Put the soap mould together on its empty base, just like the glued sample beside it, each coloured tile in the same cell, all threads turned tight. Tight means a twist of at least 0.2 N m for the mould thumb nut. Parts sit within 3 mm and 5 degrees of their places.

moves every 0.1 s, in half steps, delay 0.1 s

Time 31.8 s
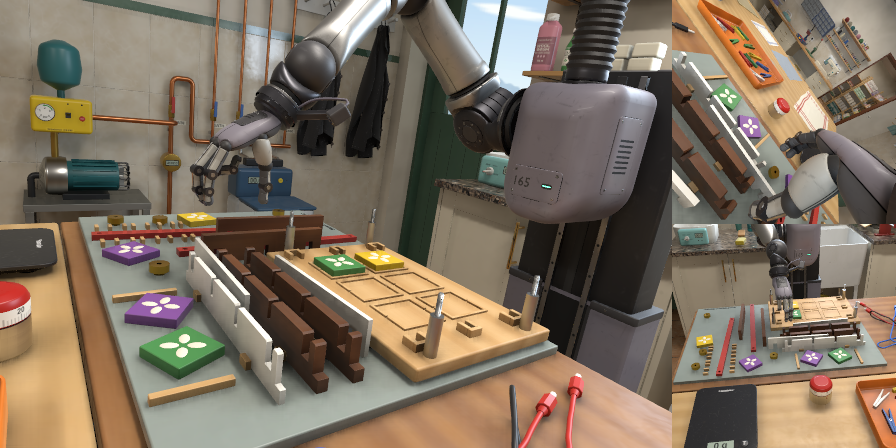C514 R469530397496600500420497440067t513499605i520579605m505579605r491534555e522445464

hold
R502502487500498500500
R500508470500494500500
R500516441500488500500
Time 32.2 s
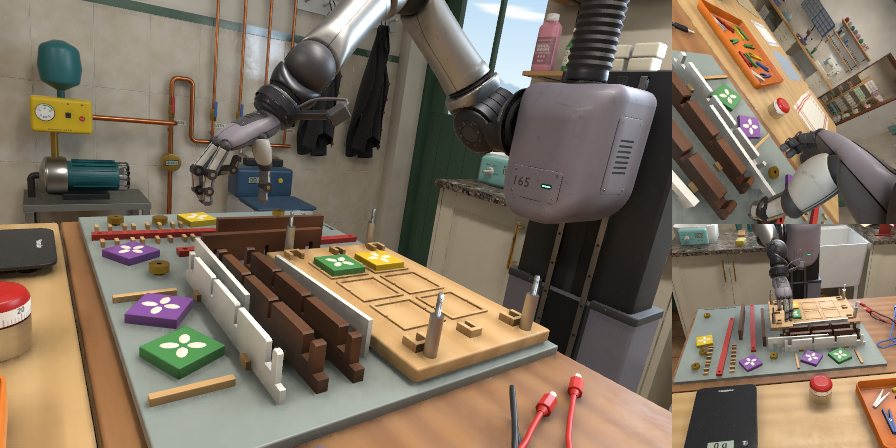C514 R469530396496600500420497440067t513499605i520579605m505579605r491534555e522445463

R500522416501482499500
R501526400500478497500
R502528391499476499500
R502530388499474499500
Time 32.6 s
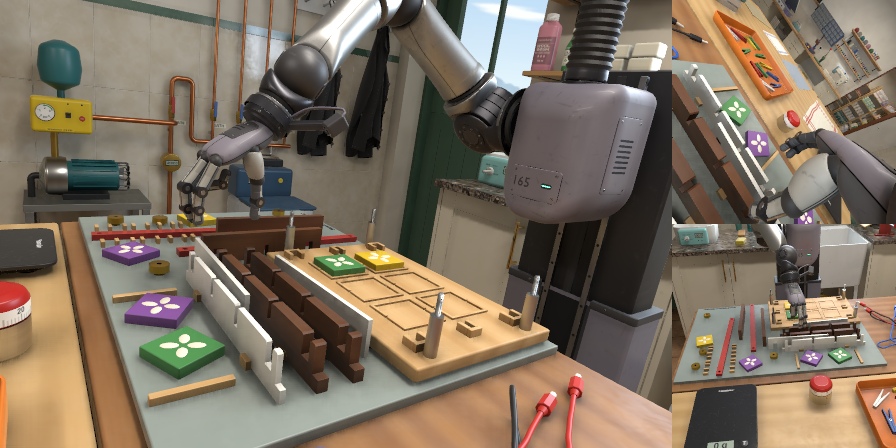C514 R469534383497600500427498432067t513499605i520579605m505579605r491534555e517453457

R501530387499474499500
R501532387499476499500
R499534391499476499500
R501546408499480501500
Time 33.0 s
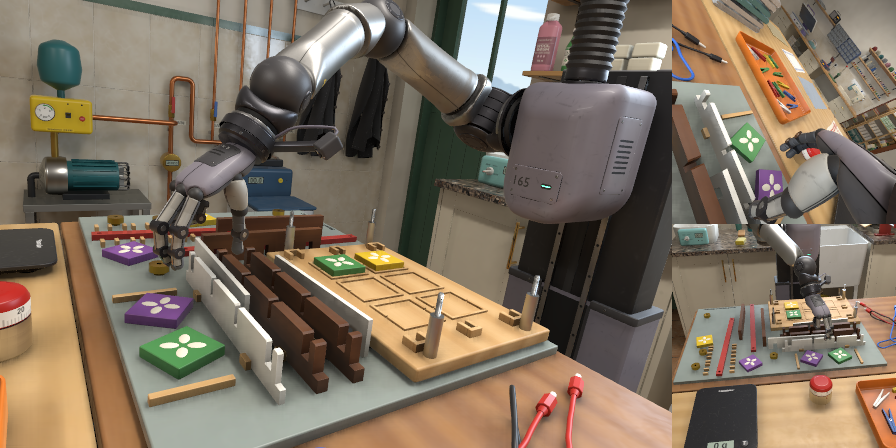C514 R469540363499600500438499421067t513499605i520579605m505579605r491534555e511468446

R501558429499484501500
R502556458499490501500
R502546482
R502526496
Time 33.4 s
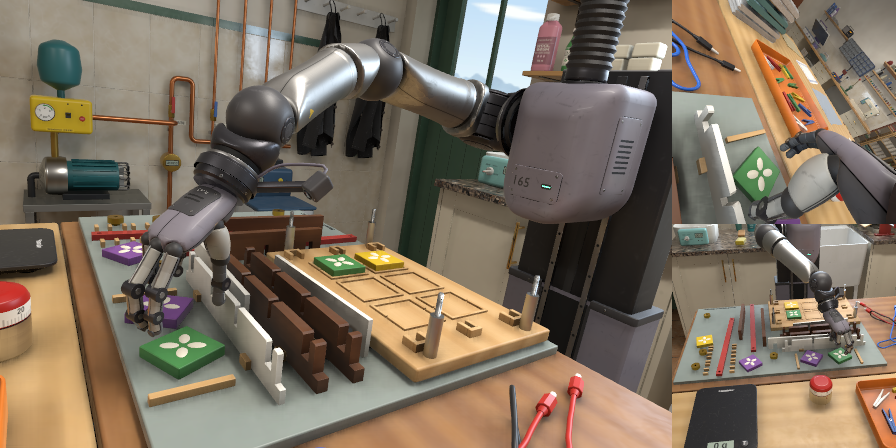C514 R469549349499600500447500415067t513499605i520579605m505579605r491534555e511484434

hold
hold
hold
hold
hold
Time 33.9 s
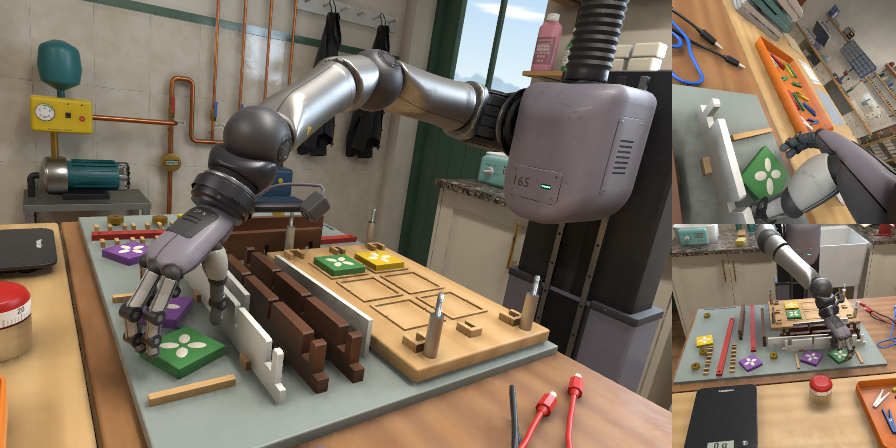C514 R469553349499600499447499415067t513499605i520579605m505579605r491534555e512487434

hold
R503506500
R503514500
R503520500
R500520500
R500512500
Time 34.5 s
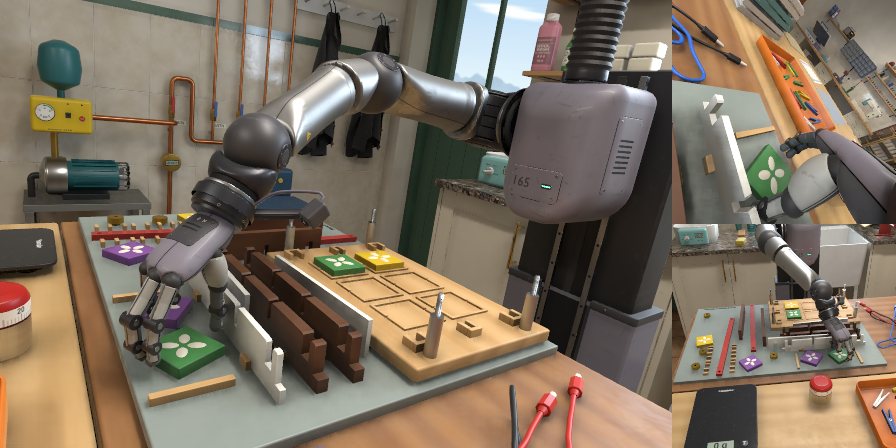C514 R469555349499600499447499415067t513499605i520579605m505579605r491534555e512488433

hold
hold
hold
Rt501509500i498493500m498493500
hold
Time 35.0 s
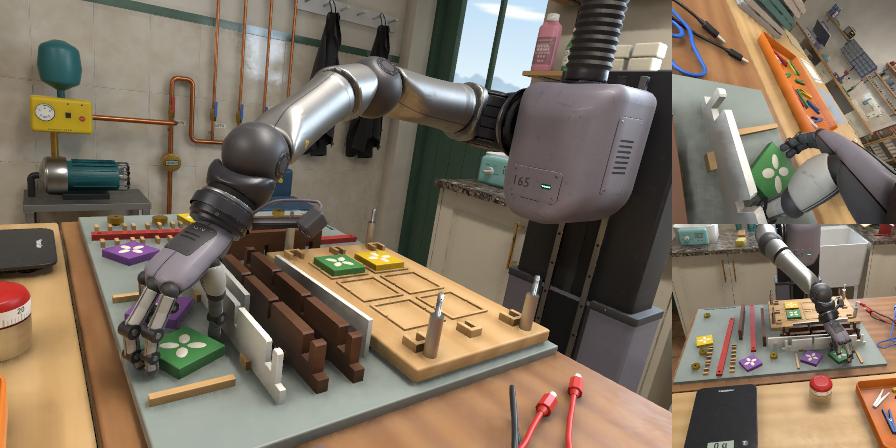C514 R469557349499600499447499415067t513500605i520578605m505579605r491534555e512490433

hold
R503498500
Rt500504500i499498501m500498501
Rt501506500i499497501m500497501
Rt501508500i499496502m500496501
Rt501509499i500495501m500496500
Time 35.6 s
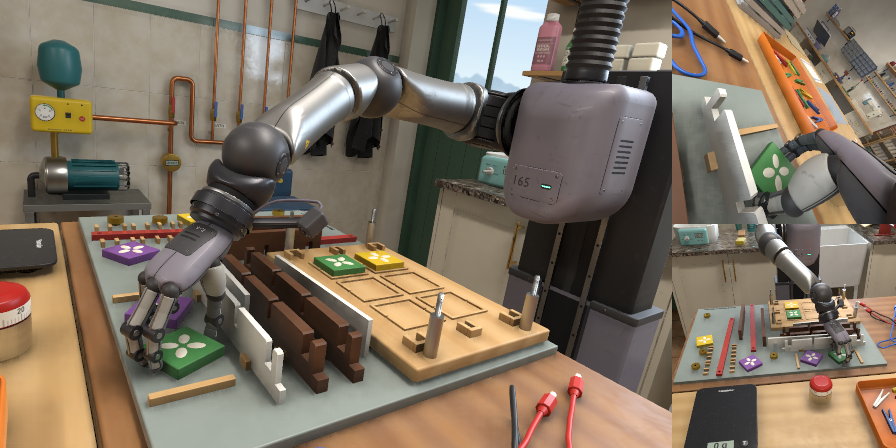C514 R469557349499600499447499415053t514507605i517573606m503573606r491534555e512490433

Rt501510499i500495500m500495499
R503500500t500510499i501496499
hold
hold
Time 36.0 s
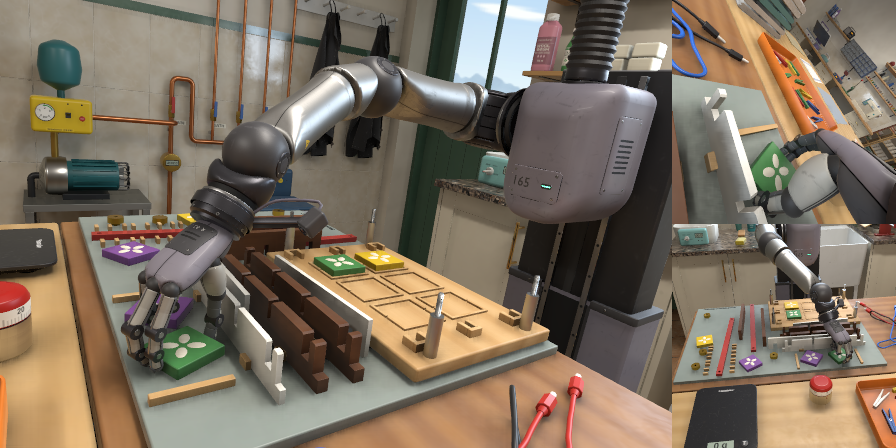C514 R469557349499600499447499415052t514508604i517572606m503572606r491534555e512490433

hold
R503480500e502484496
R504460502
R512430505500502500500
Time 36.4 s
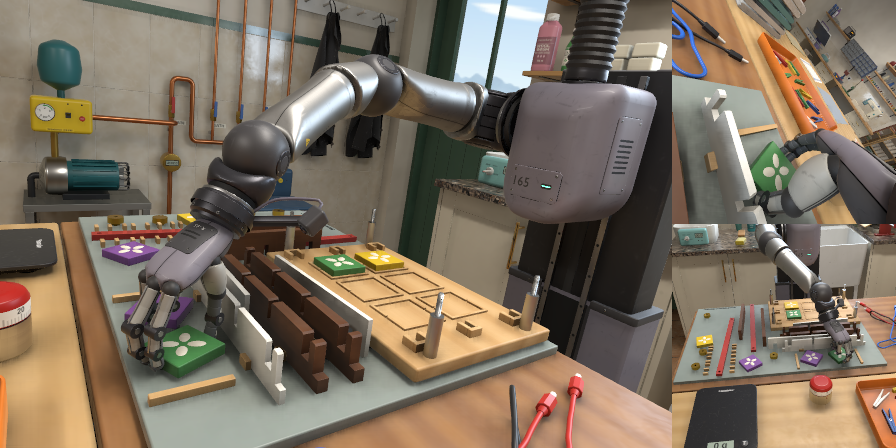C514 R469555349499600499447499415052t514508604i518573606m503572606r491534555e512489433

R528414513500504500500
R559424527501510501500
R591450542504514502500e538374525
R612478553504518502500e565368509
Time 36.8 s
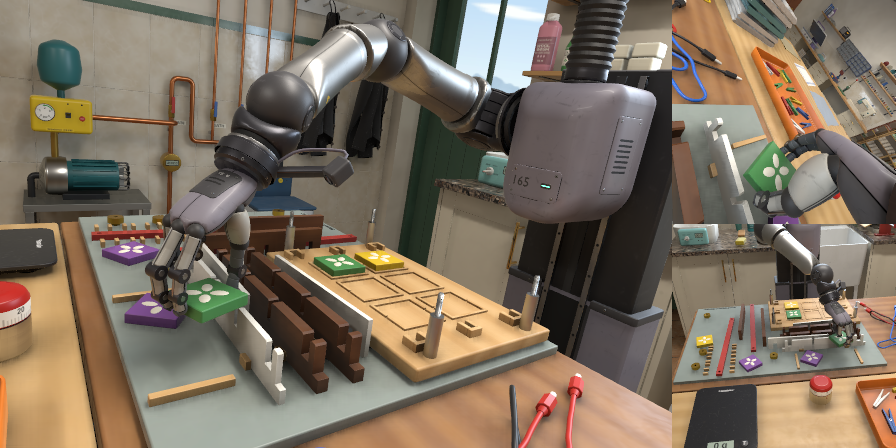C514 R475542352498600500444499417052t514508604i518573606m503572606r491534555e512476437

R620492559504518502500e590376492
R621498561506520500500e610390479
R621500563506520500500e626406473
R620500562506520500500e617426481
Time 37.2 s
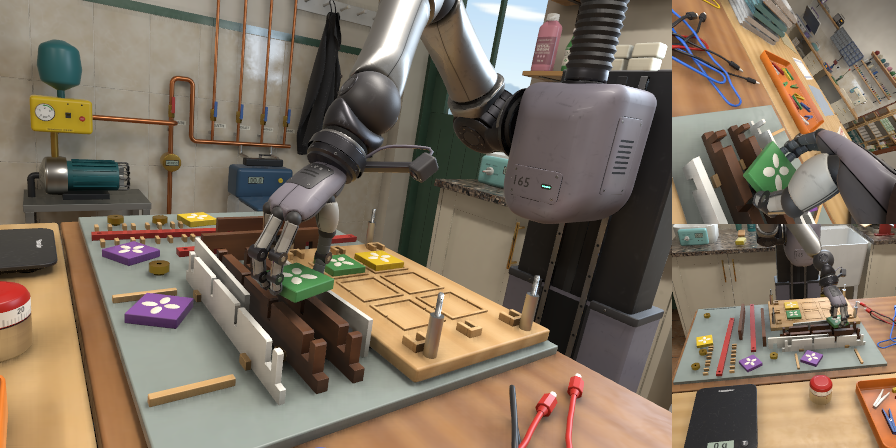C514 R496541362498600502435500424052t514508604i518573606m503572606r491534555e527453436

R620502562506520500500e585444502
R620502562504520502500e544460522
R620502562504520502500e517472534
R620502559504518502500e507480532
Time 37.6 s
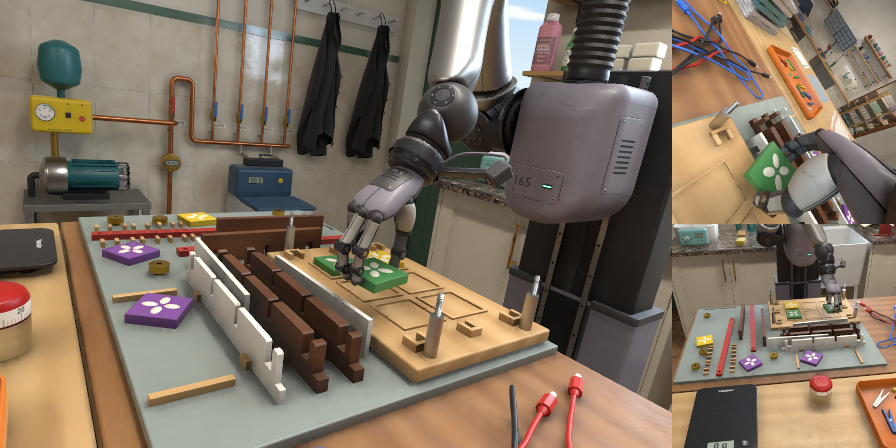C514 R517541374497600505426501433052t514508604i518573606m503572606r491534555e544441436

R620502556504518502500e510486518
R612516550504516502500e507498496
R597534545504514502500e503512476
R562546528503510500500e496524463
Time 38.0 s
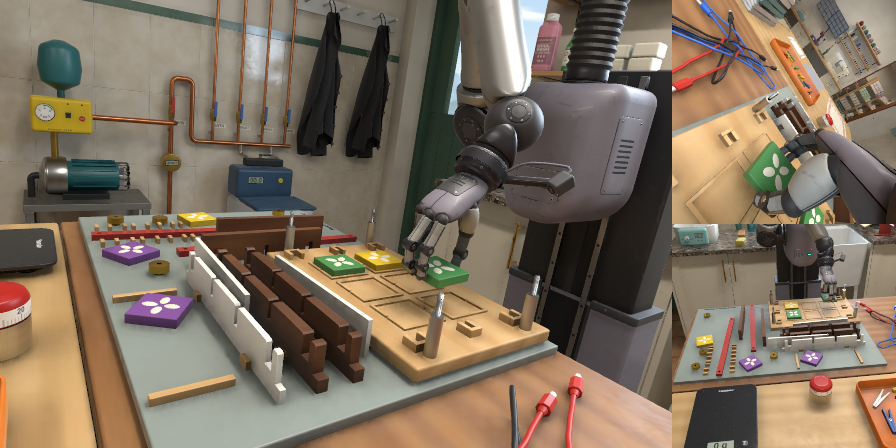C514 R537542384496600507419501441052t514508604i518573606m503572606r491534555e546438440

R529546512e486530464
R510532502e483524475
Re488514489
hold
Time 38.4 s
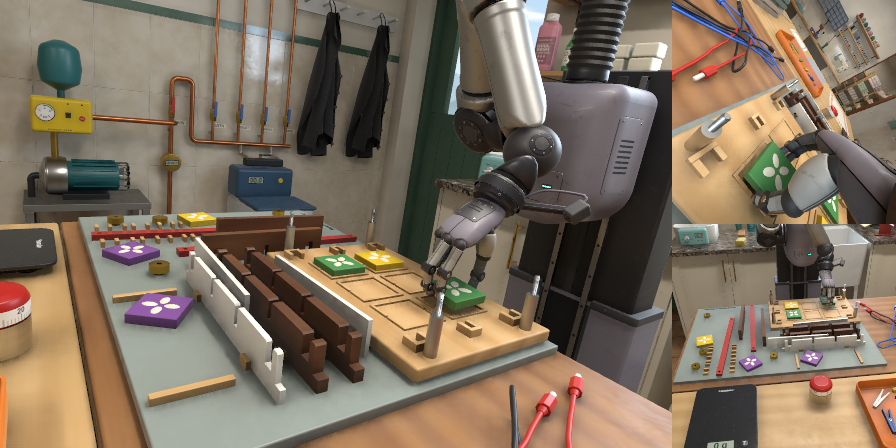C514 R543550387496600508417502444052t514508604i518573606m503572606r491534555e545443434

hold
hold
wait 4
R499500499
hold
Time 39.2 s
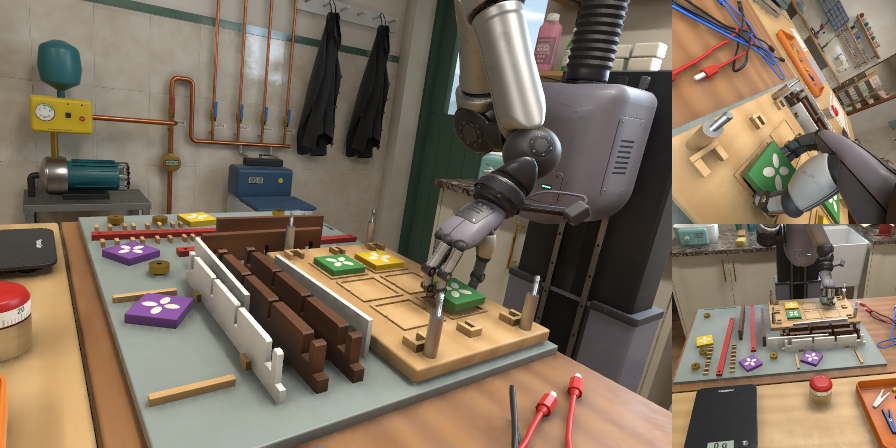C514 R543550387496600508417502444052t514508604i518573606m503572606r491534555e544443433

hold
hold
R501504501500500503500
R503508500501500504500
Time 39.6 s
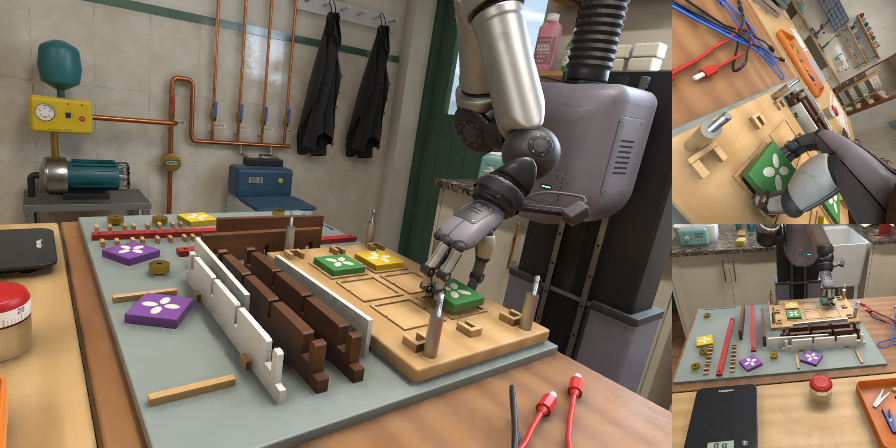C514 R543550387496600508417502444052t514508604i518573606m503572606r491534555e544443433

R500508497e498510489
R500506494e485512495
R499504499494500500500e474512501
R500504503487498498500e473510506
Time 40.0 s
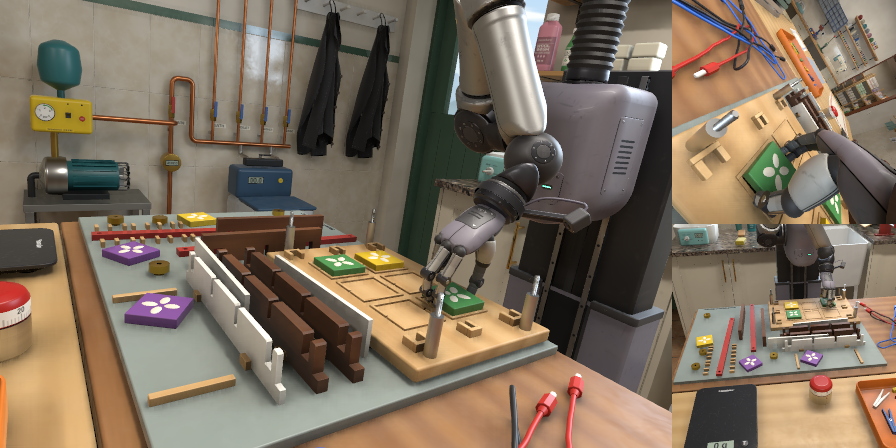C514 R543551386495599509417500444052t514508604i518573606m503572606r491534555e544445432

R501504504486498496500
R503504503489500497500
hold
Rt498501501i499499500m500499500
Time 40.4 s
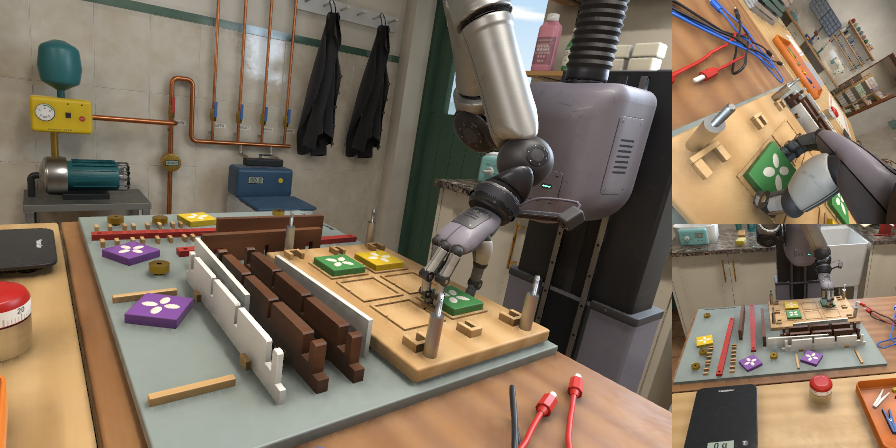C514 R543552386496600501417498444052t514508604i518573605m503573605r491534555e540446433

Ri499498500
Ri499497499m500497499
Rt499504500i500496499m501496499
Rt499505499i500495499m501495498
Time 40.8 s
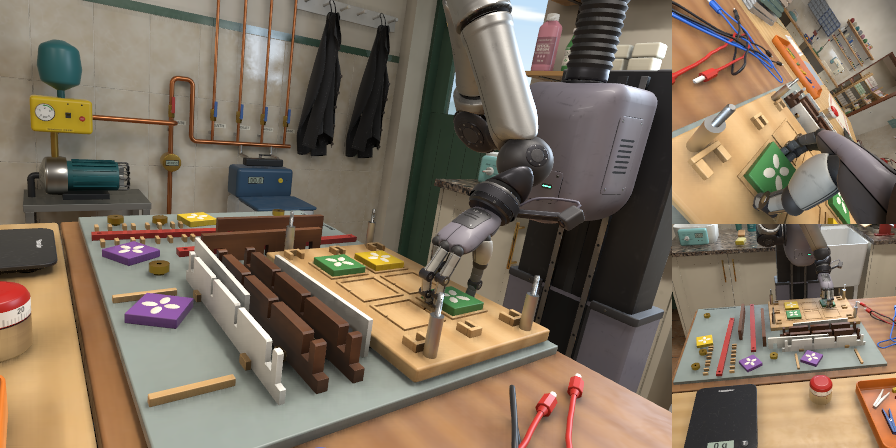C514 R543552386497600501417498444053t513507605i517573605m503573605r491534555e540446433

Ri501495500m501495499
Rt499504500i500500501m500500501
Rt500501500
R501498501t500499501i499501500m500501500
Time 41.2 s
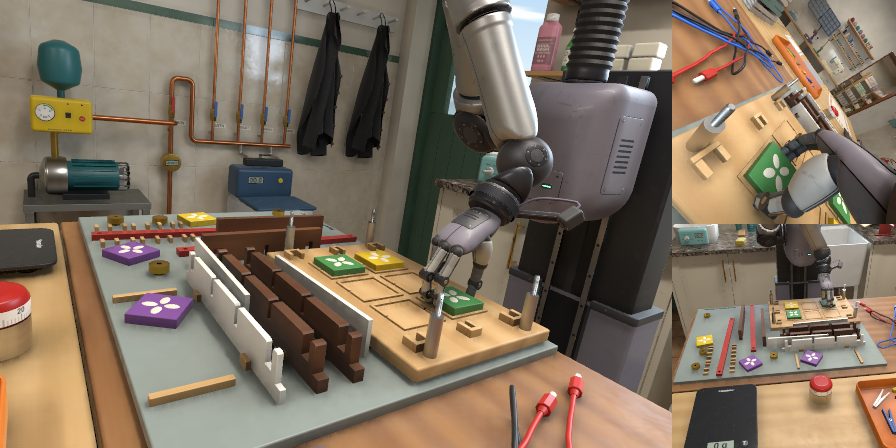C514 R543552386497600501417498444053t513507605i517573605m504573605r491534555e540446433

R500486500t500497501i500501500m500502500
R494468500t500496500i500503499m500503499
R474448504500506500500t500496500i500504500m500504500
R448438511500514500500i501505500m500504500
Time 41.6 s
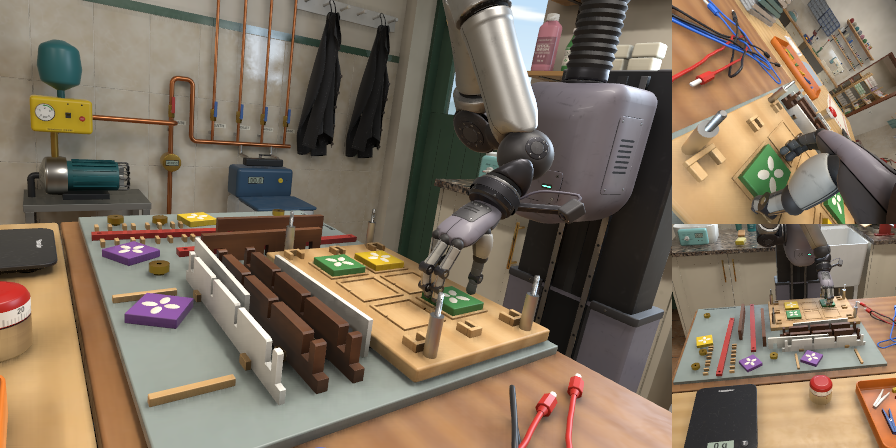C514 R542549387496600501417498444059t513504605i517575605m504575605r491534555e540444434

R417452518500524500500t500497499i502503500m501503500
R394474522500530500500i502501500m501502500
R380492524499532499500
R377498524497532500500t500499500i501500500
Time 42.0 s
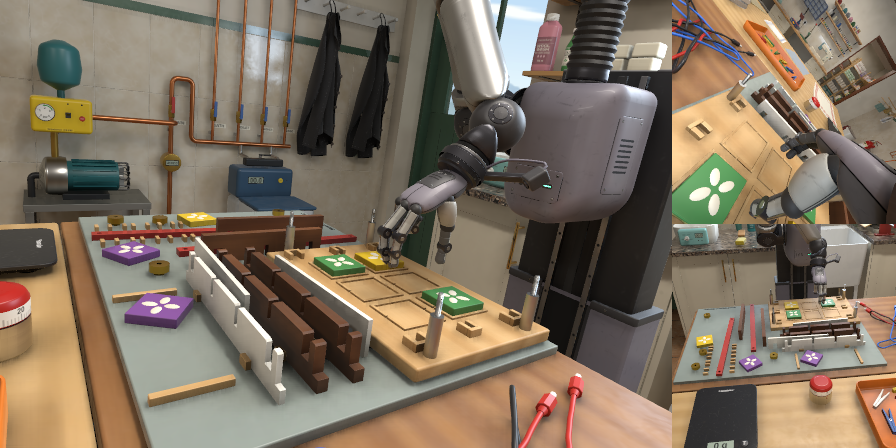C514 R527541390497600501410498457066t513501604i519579605m505579605r491534555e536440445

R375500526499534501500m501500500
R377500527500534503500
R378498526501534501500
R378498526500534500500
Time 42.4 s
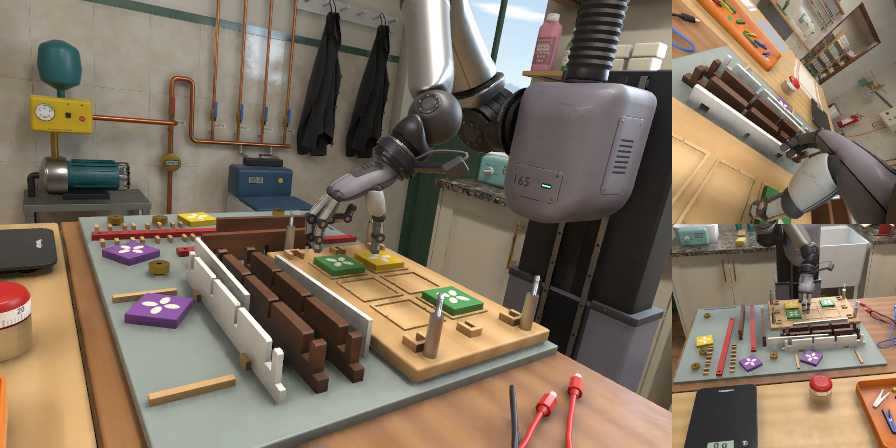C514 R504541394497600501403498477067t513500604i520579605m505579605r491534555e529443451

R377498524500534500500
R377498524499534501500
R378498526499532501500
R378498526499532501500
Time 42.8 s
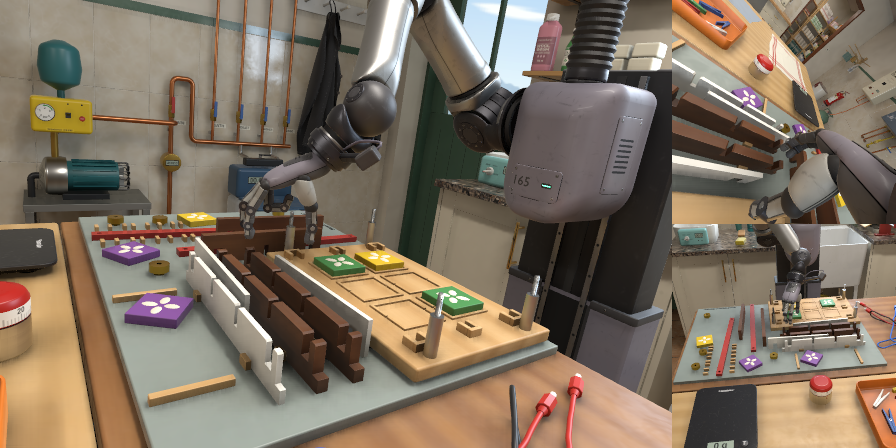C514 R482541399498600501400498498067t513500604i520579605m506579605r491534555e523447453

R378498526500534503500
R378498526500534503500
R380500524500534500500
R380500524500532500500
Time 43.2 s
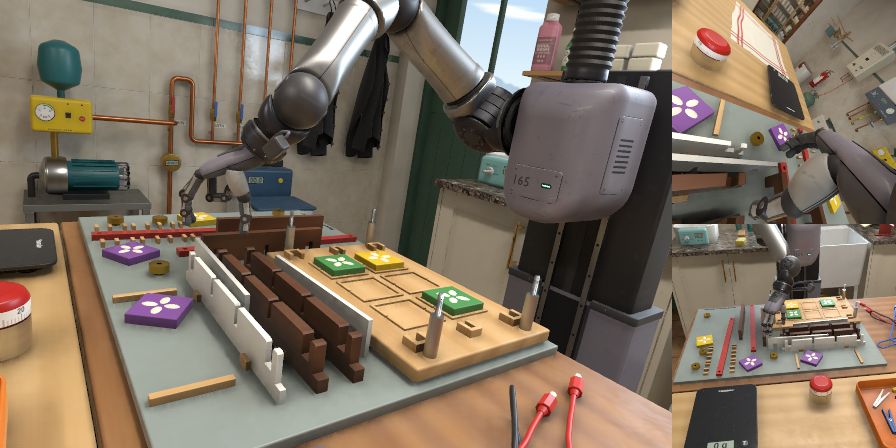C514 R459541403498600501402498519067t513500604i520579605m506579605r491534555e516455454

R380500524499532501500
R382504525500532503500
R401526521500528503500
R424550514500520503500
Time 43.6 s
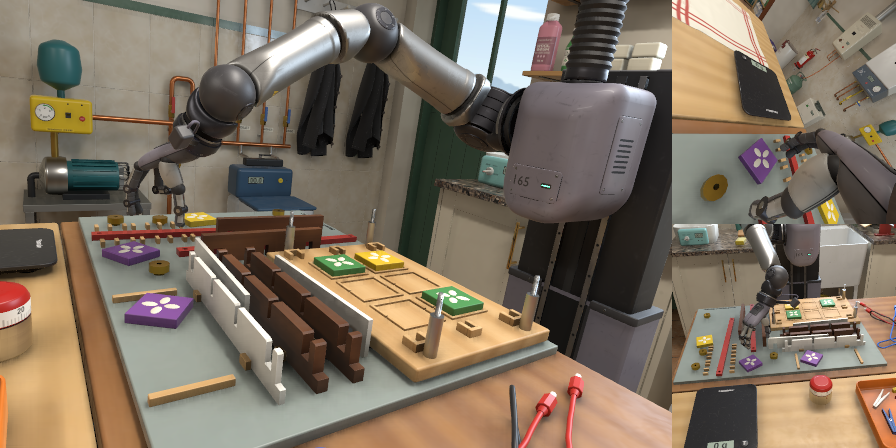C514 R437542408499600501408499538067t513500604i520579605m506579605r491534555e509468450

R457558506500512503500
R483550502
R499528499
R504512499
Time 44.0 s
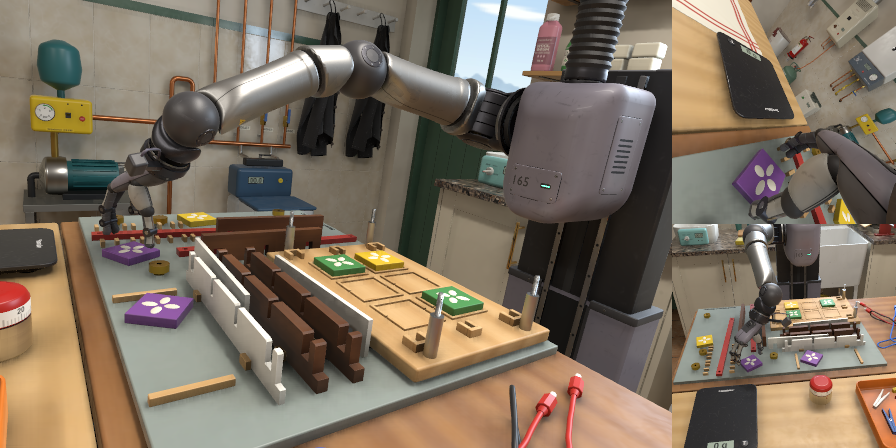C514 R429552409499600501411498545067t513500604i520579605m506579605r491534555e506483445

hold
hold
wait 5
R504494499
hold
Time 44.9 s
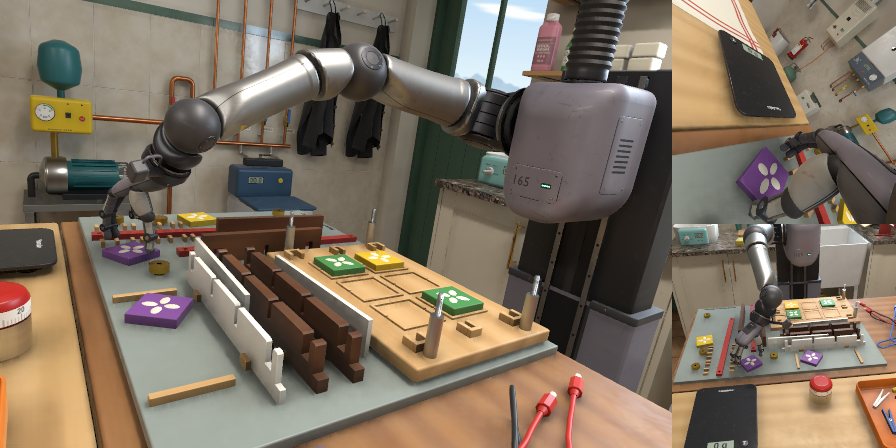C514 R429553409498600501411498545067t513500604i520579605m506579605r491534555e506484445

hold
hold
R504506502
R504514502499500499500
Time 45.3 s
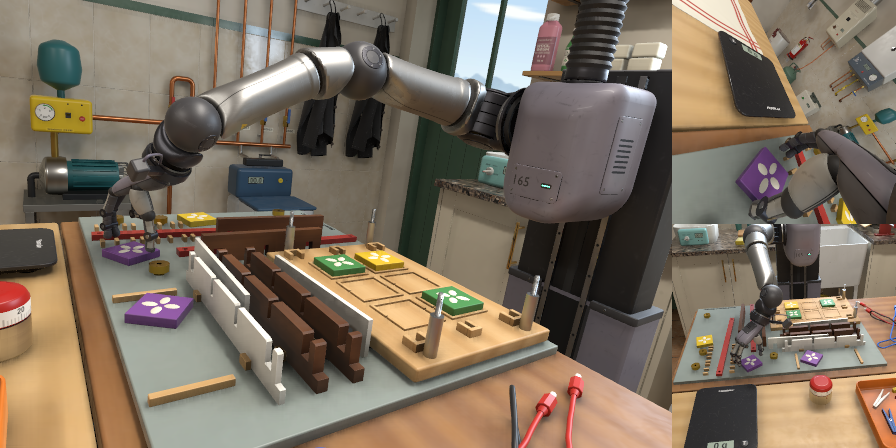C514 R429553409498600501411498545067t513500604i520579605m506579605r491534555e506483445

R506518500
R506516500
R506510500
hold
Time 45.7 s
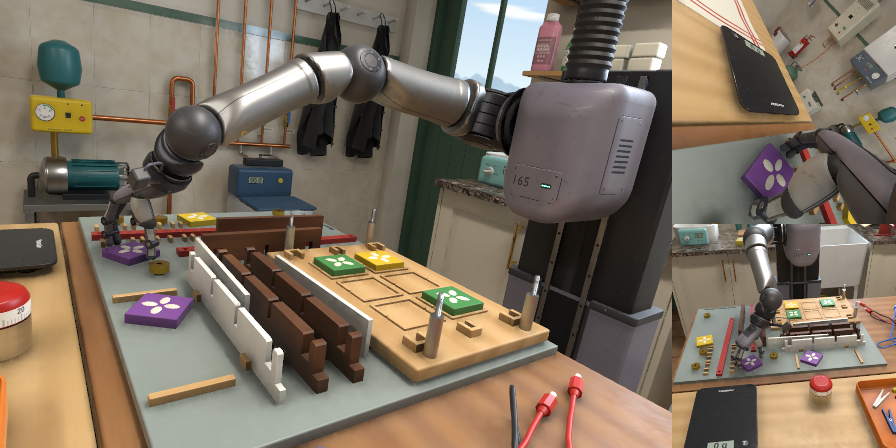C514 R430556409499600501411499545067t513500604i520579605m506579605r491534555e506485445

R503500500
hold
hold
Rt501506500i498494500m498494500
Rt501509500i498493500m498493500
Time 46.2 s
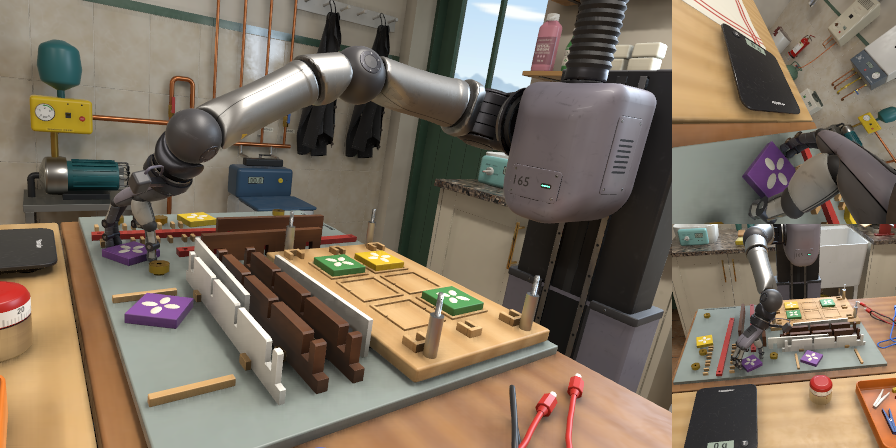C514 R430556409499600501411499545066t513500604i520579605m505579605r491534555e506485445

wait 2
Rt500503500i500498501m500498501
Rt501505500i500497501m499497501
Rt501506500i500496501m499496501
Rt501508500i499495501m499495500
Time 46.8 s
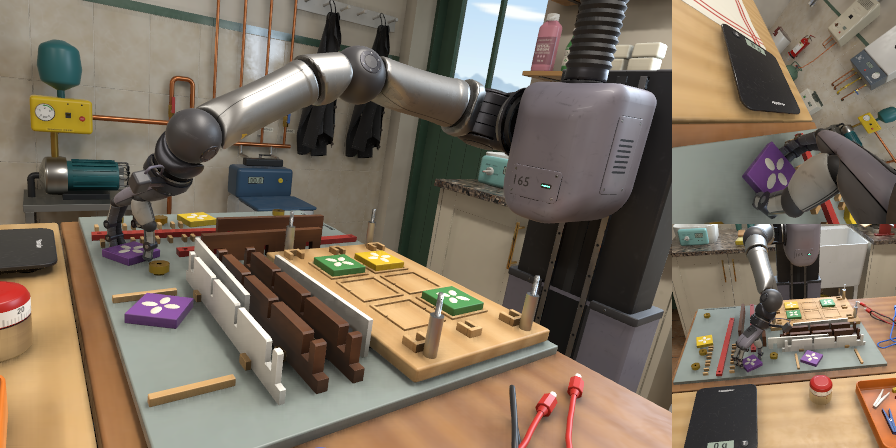C514 R430556409499600501411499545053t514507605i518573606m503573606r491534555e506485445

Rt500509500i499495500m500495499
Rt500510500i499494499m501495498
hold
hold
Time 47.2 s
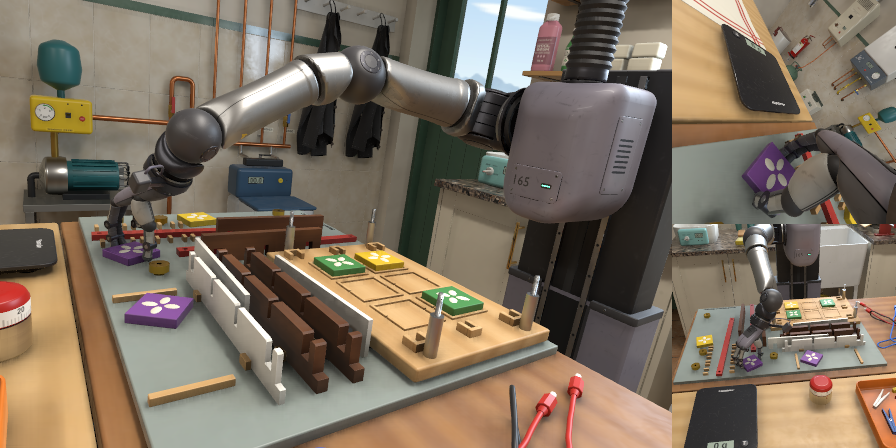C514 R430556409499600501411499545052t514507605i517572606m503572605r491534555e506485445

hold
R503484500
R503470500
R503448500
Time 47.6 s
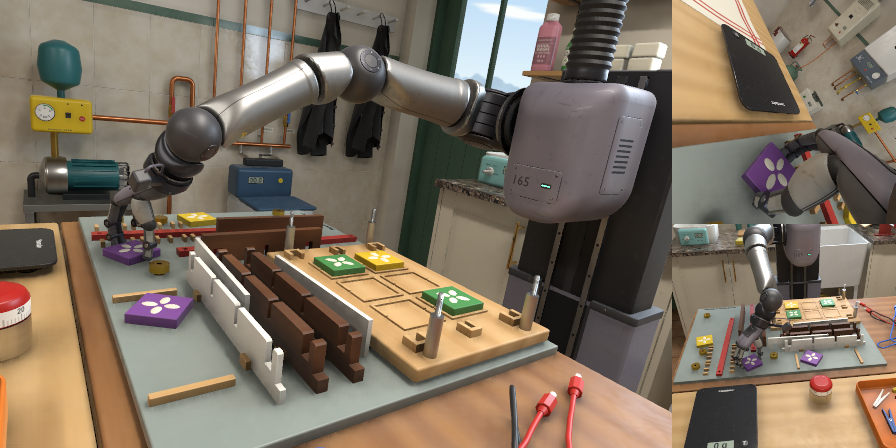C514 R430555409499600501411499545052t514507605i517572605m503571605r491534555e506485445

R503434500
R501426499
R501424499
R503424497
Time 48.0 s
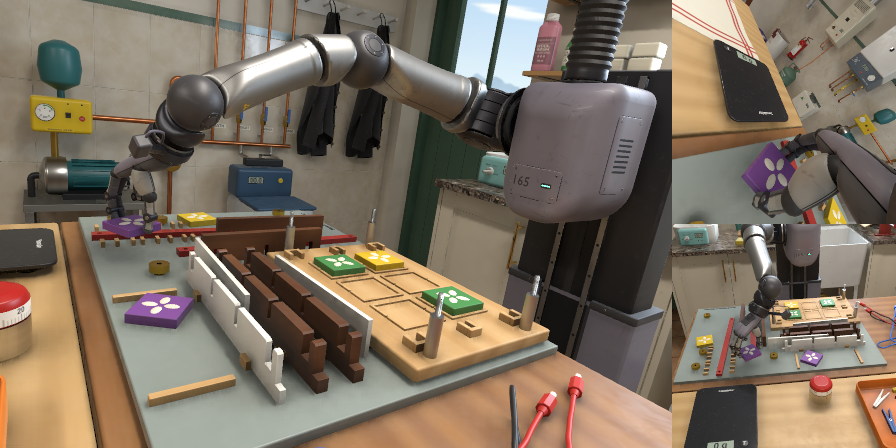C514 R430544409499600501411499545052t514507605i517572605m503571605r491534555e507479447

R504426499
R503436500501500499500
R503450500
R503470500
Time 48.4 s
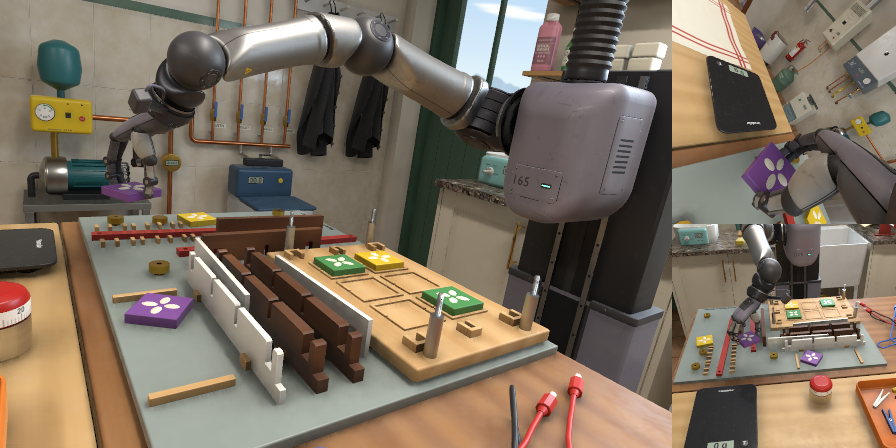C514 R430532409499600501411499545052t514507605i517572605m503571605r491534555e508473448

hold
hold
hold
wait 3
B495500500
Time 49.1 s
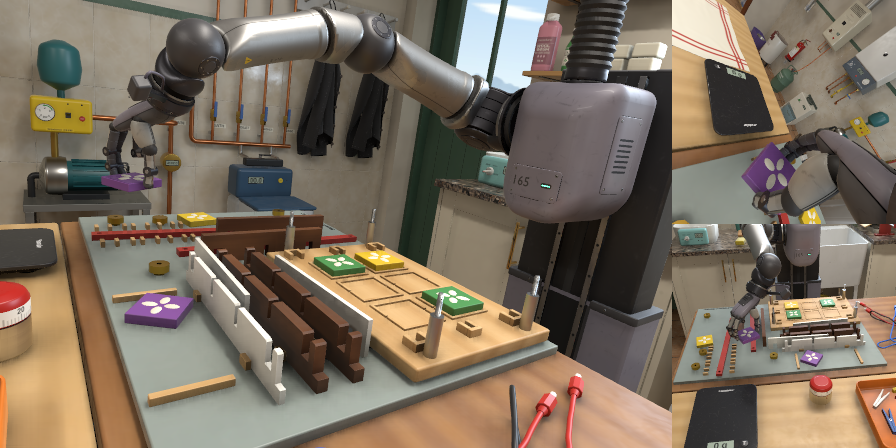C514 R430530409499600501411499545052t514507605i517572605m503571605r491534555e508472448

B483500500
B469500500
B461500500
B463499500
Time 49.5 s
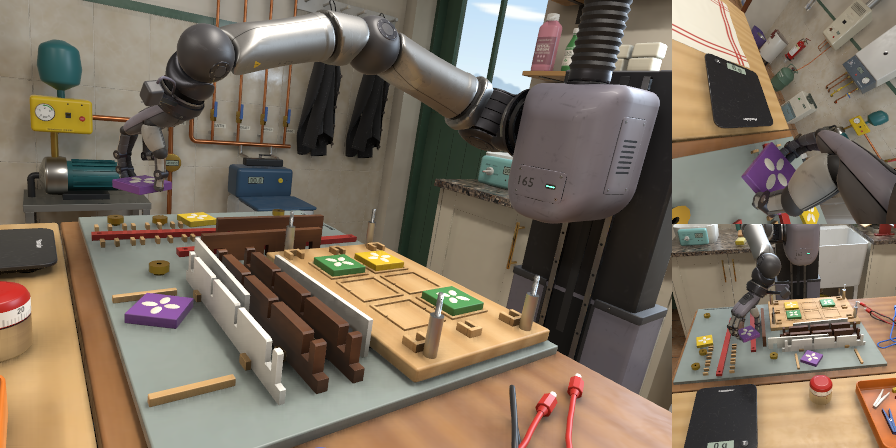C514 R435531412500600501411499545052t514507605i517572605m503571605r491534555e514472452

B475499500
hold
hold
hold
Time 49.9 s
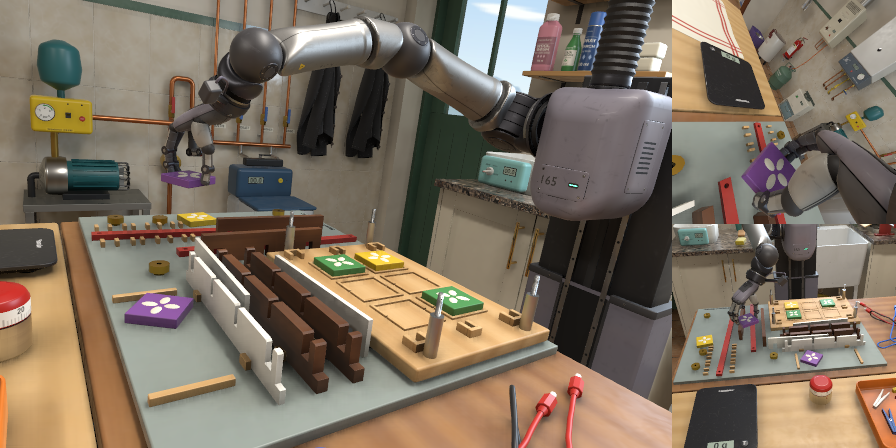C514 R446529420499600501411499545052t514507605i517572605m503571605r491534555e523472458

hold
hold
hold
hold
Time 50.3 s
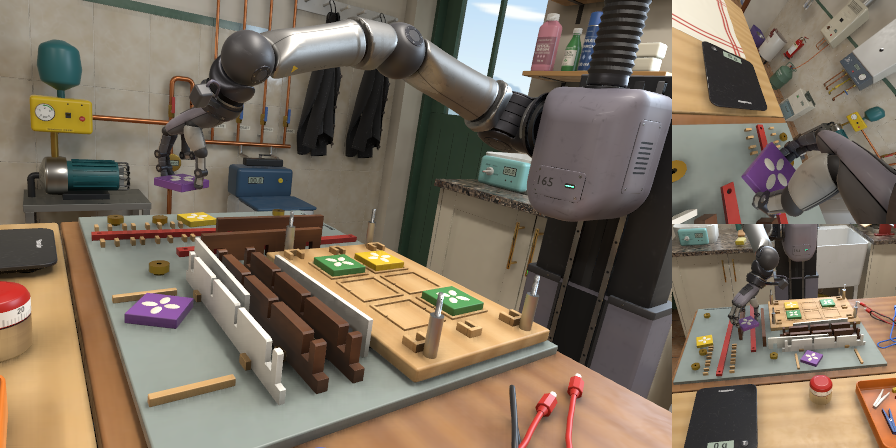C514 R445530419499600501411499545052t514507605i517572605m503571605r491534555e523472458

hold
hold
hold
R519498497500494500500
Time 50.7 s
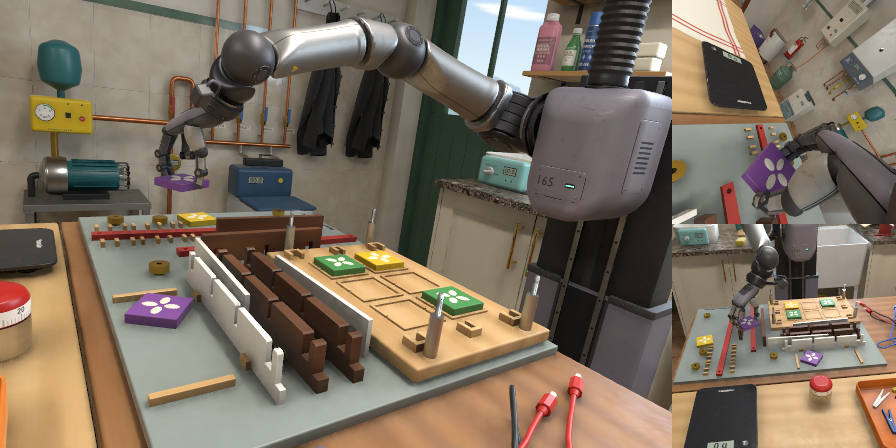C514 R444530419500600501411499545052t514507605i517572605m503571605r491534555e523472458

R539500492501488501500
R572502487503476500500
R599502481503468500500
R619504477503460500500
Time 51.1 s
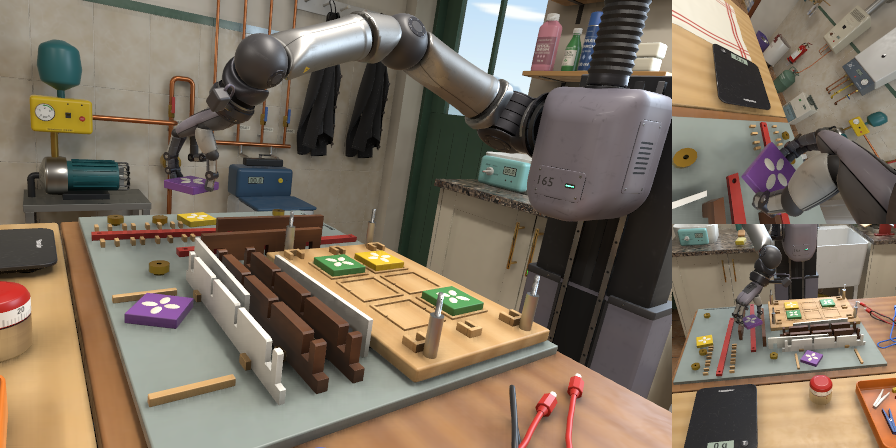C514 R450530418499600502408498538052t514507605i517572605m503571605r491534555e524467461

R629504476503458500500
R632506473503456497500
R632506473503456497500
R632508473503454497500
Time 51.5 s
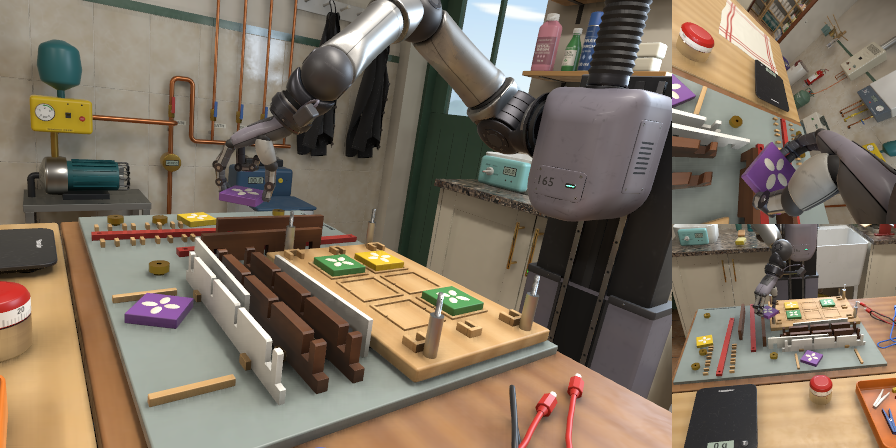C514 R472532414498600503401497514052t514507605i517572605m503571605r491534555e530454469

R632508473504454499500
R633506475504456499500
R632506473504456499500
R630506475504456496500
